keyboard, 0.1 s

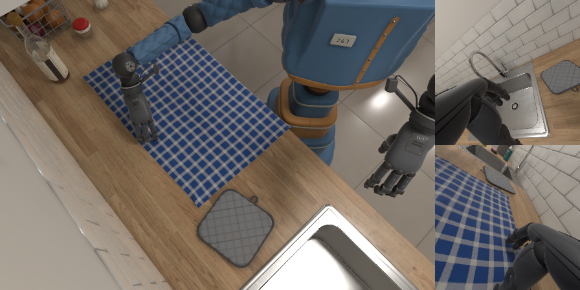R -232 967 474, 1 100 -2, 25 -2 -97, 89, tips 17 -6 124, 28 99 125, 6 99 125, -17 99 122. L 367 685 227, -1 100 -1, 41 1 91, 80, tips 16 2 123, 28 -95 125, 6 -95 124, -17 -95 121. Camera 990, 0 92 38, 100 0 0

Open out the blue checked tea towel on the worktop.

R> a6 f1 s5 z7 index 0 3 -2 ring 0 3 -1 L> x1
